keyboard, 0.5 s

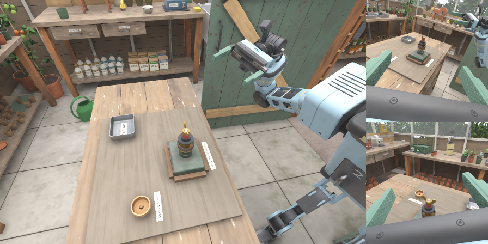R 141 268 482, -77 7 -64, -63 -25 73, 110. L 310 312 -33, -57 7 82, 82 0 57, 110. Base. Camera 604, 0 71 70, 100 -1 0

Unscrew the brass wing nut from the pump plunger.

R> a7 f6 s6 i4 q2 l2 x50
